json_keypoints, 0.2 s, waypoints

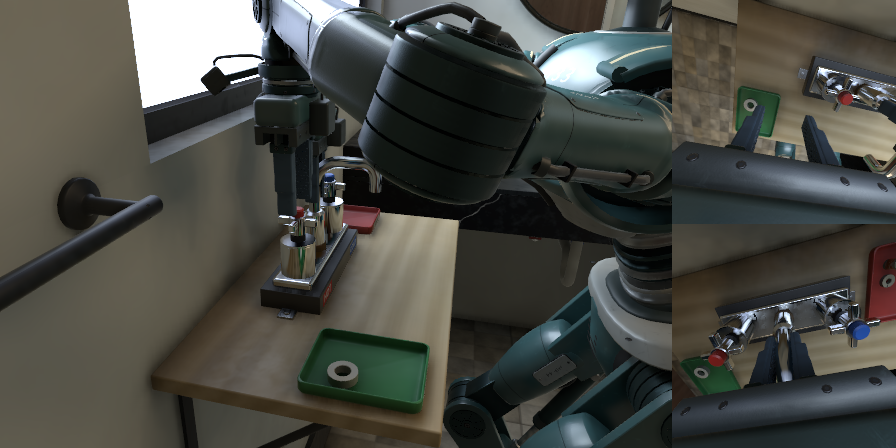R 445 59 139, -1 0 -100, 1 -100 0, 18. L 415 233 194, -1 0 -100, 1 -100 0, 48. Base. Camera 229 762 392, 23 -89 -38, -97 -25 1
{"right": {"points": [445.8, 58.9, 259.3, 444.9, 77.8, 139.4, 445.3, 40.3, 139.3]}, "left": {"points": [416.7, 233.1, 314.1, 415.3, 199.2, 194.0, 414.9, 267.6, 194.2]}, "base": [0.0, 0.0, 0.000]}

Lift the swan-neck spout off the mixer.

{"right": {"points": [445.7, 58.5, 259.4, 444.9, 68.9, 139.5, 445.1, 48.9, 139.4]}, "left": {"points": [416.7, 233.0, 314.1, 415.3, 199.1, 194.0, 414.9, 267.5, 194.2]}, "base": [0.2, 0.0, 0.000]}
